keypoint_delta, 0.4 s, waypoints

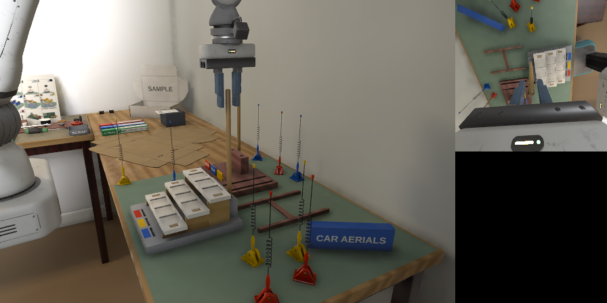R 0 125 704, 0 100 0, -92 0 -38, 25. Base. Camera 431, 0 33 95, 100 1 0

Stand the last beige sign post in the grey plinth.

R501450507 B500500500
